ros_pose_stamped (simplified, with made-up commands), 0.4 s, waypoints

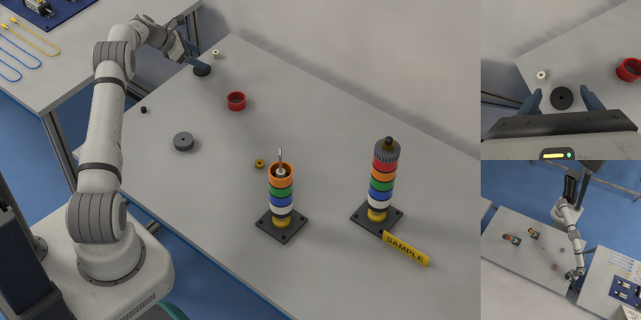R 705 451 820, 64 -30 -71, -42 -91 1, 76. Base. Camera -240 -897 2194, 41 51 -75, 74 -67 -6
pose: {position: {x: 0.7052, y: 0.4505, z: 0.8204}, orientation: {x: 0.903, y: -0.197, z: 0.373, w: 0.085}}
gripper: {position: 0.0762}
base: {forward: 0.0000, left: 0.0000, turn_left: 0.000}

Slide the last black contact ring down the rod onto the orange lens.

pose: {position: {x: 0.7083, y: 0.4502, z: 0.7766}, orientation: {x: 0.903, y: -0.193, z: 0.374, w: 0.082}}
base: {forward: 0.0002, left: 0.0000, turn_left: 0.000}
